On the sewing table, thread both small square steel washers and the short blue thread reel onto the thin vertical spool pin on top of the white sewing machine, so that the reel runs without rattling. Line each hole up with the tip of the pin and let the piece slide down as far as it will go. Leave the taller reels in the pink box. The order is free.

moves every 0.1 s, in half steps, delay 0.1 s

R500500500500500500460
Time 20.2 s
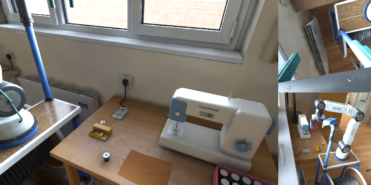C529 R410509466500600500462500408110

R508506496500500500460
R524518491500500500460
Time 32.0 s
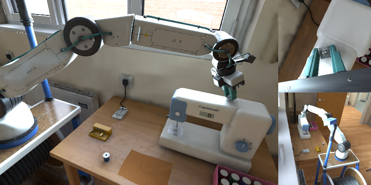C529 R597581389547587512525499403023

R500508500
R500506500
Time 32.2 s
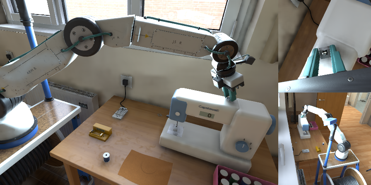C529 R597582389547587512525499403023

R500504500
hold
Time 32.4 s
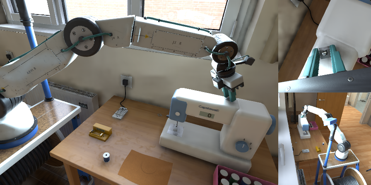C529 R597583389547587512525500403023

hold
R500502500500500500513
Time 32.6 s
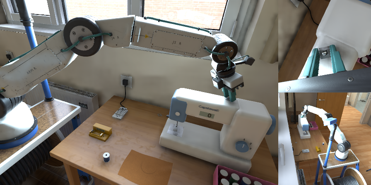C529 R597583389547587512525500403023

hold
hold
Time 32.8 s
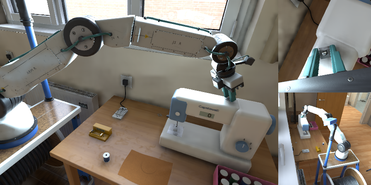C529 R597583389547587512525500403023

hold
hold
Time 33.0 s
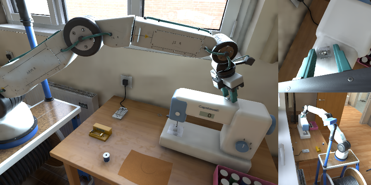C529 R597583389547587512525500403036

hold
hold
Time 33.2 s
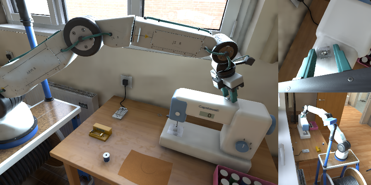C529 R597583389547587512525500403036

hold
R498482500
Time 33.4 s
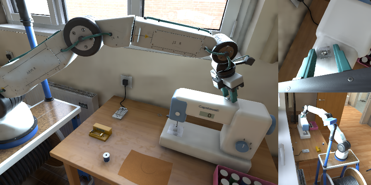C529 R597583389547587512525500403036

R498462502
R493446512
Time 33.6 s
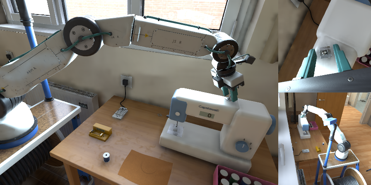C529 R597580389547587512525500403036

R483452527
R467470554
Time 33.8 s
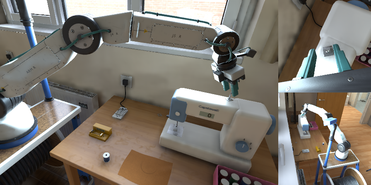C529 R596575391547587512525500403036

R454500576500502500500
R446514587
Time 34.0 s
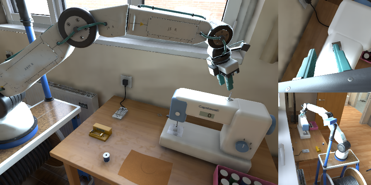C529 R593573395547587512525500403036

R444522585500502500500
R446528583500502502500
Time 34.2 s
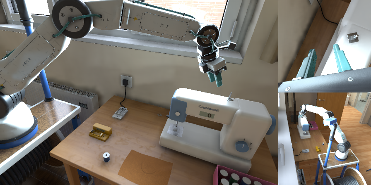C529 R586575407548587511524499403036

R446532581500502502500
R446538577500502500500
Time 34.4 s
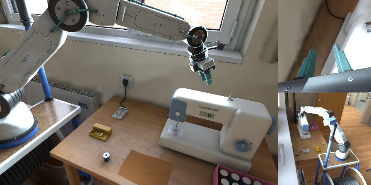C529 R580578417547588511523500403036

R444544575500502500500
R444552571
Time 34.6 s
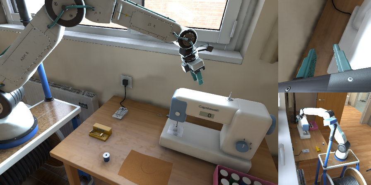C529 R575581423548587510523499403036

R445556567500502500500
R445564559
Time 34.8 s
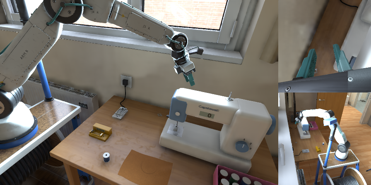C529 R567589433548587510522499402036

R447570553502502500500
R448574545
